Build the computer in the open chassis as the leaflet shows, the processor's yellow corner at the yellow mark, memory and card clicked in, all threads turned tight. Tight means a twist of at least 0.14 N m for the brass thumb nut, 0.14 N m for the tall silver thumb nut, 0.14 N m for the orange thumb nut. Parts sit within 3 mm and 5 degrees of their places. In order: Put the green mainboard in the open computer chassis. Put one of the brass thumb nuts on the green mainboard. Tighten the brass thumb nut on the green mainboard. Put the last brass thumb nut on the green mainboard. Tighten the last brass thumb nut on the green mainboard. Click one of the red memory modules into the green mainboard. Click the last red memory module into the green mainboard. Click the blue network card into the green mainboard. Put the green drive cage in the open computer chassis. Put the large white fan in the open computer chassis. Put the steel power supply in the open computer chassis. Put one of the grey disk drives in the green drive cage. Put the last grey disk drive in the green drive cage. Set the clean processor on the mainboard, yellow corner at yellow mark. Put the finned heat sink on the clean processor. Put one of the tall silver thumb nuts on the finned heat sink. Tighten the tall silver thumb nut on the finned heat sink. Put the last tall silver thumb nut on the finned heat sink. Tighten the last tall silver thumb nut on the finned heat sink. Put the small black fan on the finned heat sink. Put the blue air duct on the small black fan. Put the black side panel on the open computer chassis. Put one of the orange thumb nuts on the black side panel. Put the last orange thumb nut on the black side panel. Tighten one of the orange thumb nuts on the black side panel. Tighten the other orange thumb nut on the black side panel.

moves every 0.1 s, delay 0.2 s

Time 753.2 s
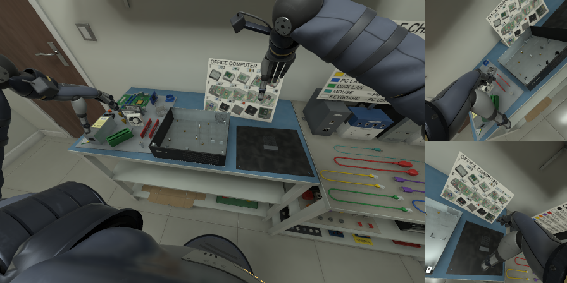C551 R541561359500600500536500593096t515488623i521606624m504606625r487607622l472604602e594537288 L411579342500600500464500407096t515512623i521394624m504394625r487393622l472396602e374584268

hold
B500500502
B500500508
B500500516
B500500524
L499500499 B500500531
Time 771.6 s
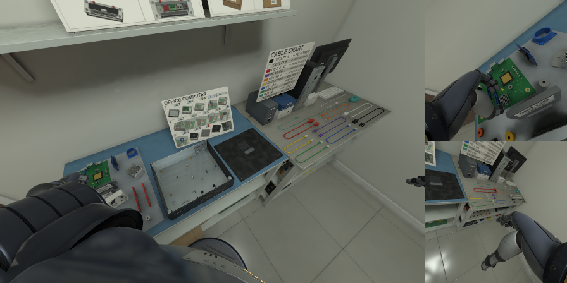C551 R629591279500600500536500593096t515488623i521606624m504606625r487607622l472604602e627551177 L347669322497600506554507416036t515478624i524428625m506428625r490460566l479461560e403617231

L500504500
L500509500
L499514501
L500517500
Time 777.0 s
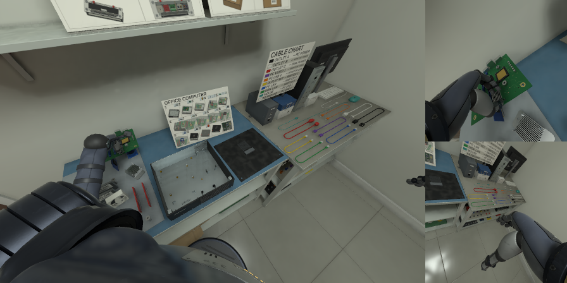C551 R629591279500600500536500593096t515488623i521606624m504606625r487607622l472604602e627551176 L386649366494600508553510415020t515469623i524434625m504434626r490457556l478458551e408625265

L552496514
L553496510502501501500e521507514
L553496505
L553496499
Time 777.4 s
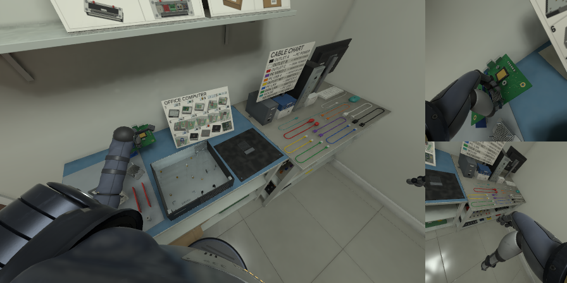C551 R629591279500600500536500593096t515488623i521606624m504606625r487607622l472604602e627551176 L408648373493599508552511415020t515469623i524434625m504434626r490457556l478458551e417629273

L553496494501500501500
L553497489501501502500
L551497484501501502500
L549497478e521507491
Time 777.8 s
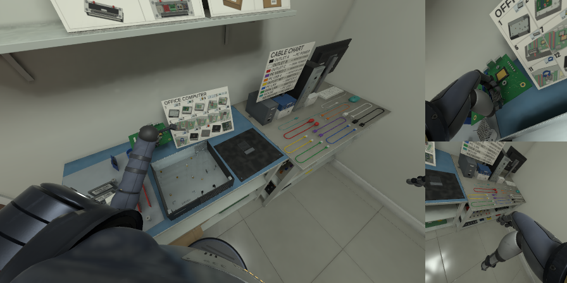C551 R629591279500600500536500593096t515488623i521606624m504606625r487607622l472604602e627551176 L431647373492599509551512415020t515469623i524434625m504434626r490457556l478458551e429633274

L546497473501501501500e516505488
L543499468t500464483i497523491m501519490e504503487
R500500499 L539500463501501501500e502502484
L534500459501501502500e498502483
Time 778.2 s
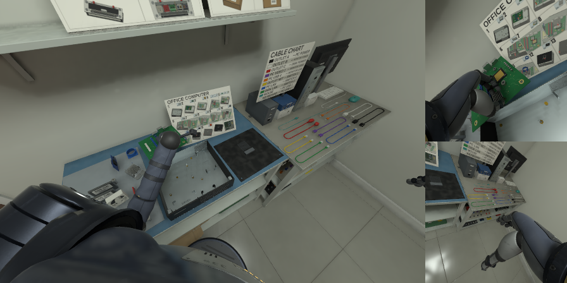C551 R629591279500600500536500593096t515488623i521606624m504606625r487607622l472604602e627551177 L452646363490599510550514415019t518469623i524434625m504436625r490457556l478458551e435635270

L528500455501501502500e494501481
L522502453e495500476
L517508457e497500471
L512516464501501501500t503465484m500522488
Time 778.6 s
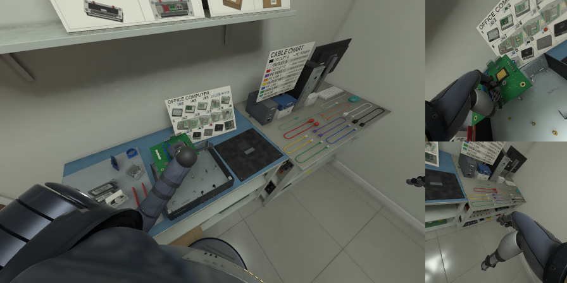C551 R629591279500600500536500593096t515488623i521606624m504606625r487607622l472604602e627551176 L466647345488599512549516414020t515469623i524434625m505434626r490457556l478458551e434636261

L507526474
L504535484500500501500
L501536493
L500531498e494498494
